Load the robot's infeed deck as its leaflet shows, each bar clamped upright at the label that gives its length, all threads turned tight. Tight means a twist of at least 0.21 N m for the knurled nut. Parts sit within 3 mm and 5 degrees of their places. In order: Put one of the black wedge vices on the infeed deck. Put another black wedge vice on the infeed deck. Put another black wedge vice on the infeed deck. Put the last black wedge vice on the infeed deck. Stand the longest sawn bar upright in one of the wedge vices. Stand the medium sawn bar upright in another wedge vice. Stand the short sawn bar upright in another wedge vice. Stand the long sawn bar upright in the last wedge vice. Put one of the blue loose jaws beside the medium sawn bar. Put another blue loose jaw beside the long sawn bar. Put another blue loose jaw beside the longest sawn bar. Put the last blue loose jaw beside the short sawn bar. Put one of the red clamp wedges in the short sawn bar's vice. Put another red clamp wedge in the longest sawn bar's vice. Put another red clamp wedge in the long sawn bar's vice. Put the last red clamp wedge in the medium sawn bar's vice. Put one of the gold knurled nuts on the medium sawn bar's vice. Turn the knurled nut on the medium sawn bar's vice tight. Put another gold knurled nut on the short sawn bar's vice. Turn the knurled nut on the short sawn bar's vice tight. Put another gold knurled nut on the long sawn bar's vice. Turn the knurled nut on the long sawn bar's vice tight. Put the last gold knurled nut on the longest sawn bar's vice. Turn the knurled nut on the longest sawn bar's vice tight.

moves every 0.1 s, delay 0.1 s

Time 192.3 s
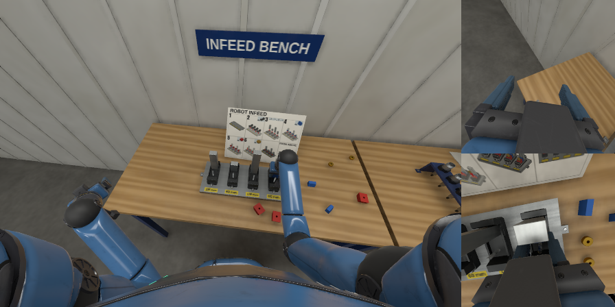C553 R556693364502597523599501488038e552649272 L367646321443560557568495573094e448652239

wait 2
R500501500
R500503501500500499500
R500504501
R500505501
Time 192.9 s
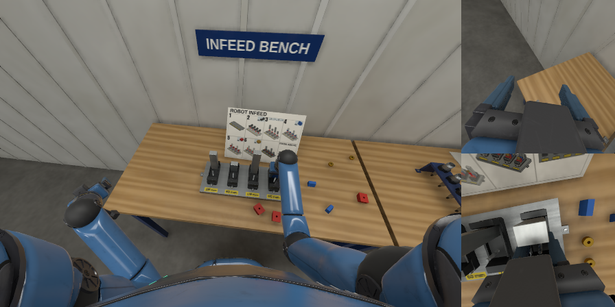C553 R556694365503597523599500488038e552649272 L367646321443560557568495573094e448652239

R500505501
R500505500
R500504500
R500505500
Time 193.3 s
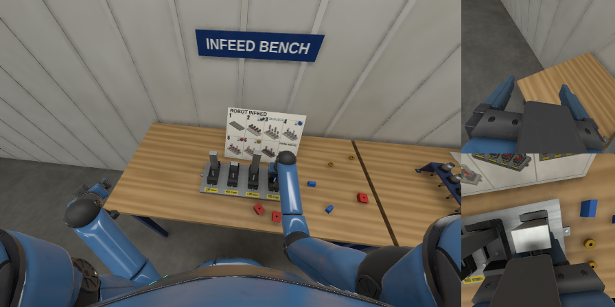C553 R556696365503597523599500488038e552649272 L367646321443560557568495573094e448652239

R500503501
R500501501
hold
R500500500
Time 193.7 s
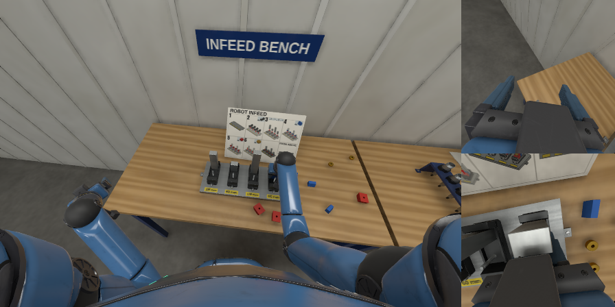C553 R557698365503597523599500488038e552649272 L367646321443560557568495573094e448652239

hold
hold
R500501500500501500511
hold
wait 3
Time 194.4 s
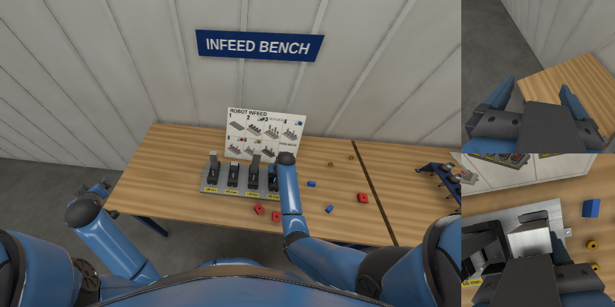C553 R557698366503597523599500487049e552649272 L367646321443560557568495573094e448652239

hold
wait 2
R500497499
R500492498
R500483495
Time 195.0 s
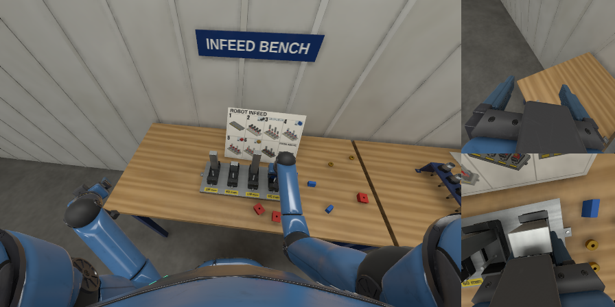C553 R556697365503597523599500487049e552649272 L367646321443560557568495573094e448652239

R501475492500499500500
R507475489499498500500
R516480485498497500514
R528489479498493501500
